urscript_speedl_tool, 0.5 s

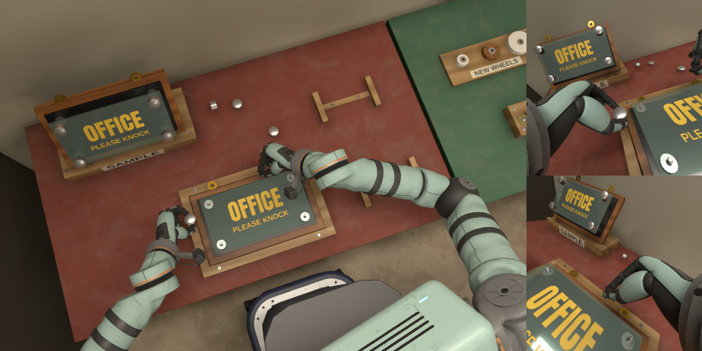R 13 1078 268, -43 87 -25, -50 0 87, 0, tips 12 32 105, 14 40 105, 6 37 59. L -146 1073 155, 43 87 25, 49 1 -87, 11, tips 13 -23 104, 13 -55 105, 6 -37 54. Base. Camera 1163, 1 97 23, 100 -2 0

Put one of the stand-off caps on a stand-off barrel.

speedl(in_tool([0.000, 0.000, 0.000, 0.00, 0.00, 0.00]), a=5) # right
rq_move(254) # right
set_thumb([-0.001, -0.002, 0.002]) # right
set_index([0.000, 0.003, 0.001]) # right
set_middle([0.000, -0.002, 0.003]) # right
speedl(in_tool([0.035, 0.083, 0.018, -0.32, 0.01, 0.56]), a=5) # left
rq_move(255) # left
set_thumb([0.004, -0.002, 0.001]) # left
set_index([0.000, 0.000, 0.000]) # left
set_middle([0.000, 0.000, 0.000]) # left
set_base([0.000, 0.000, 0.000])
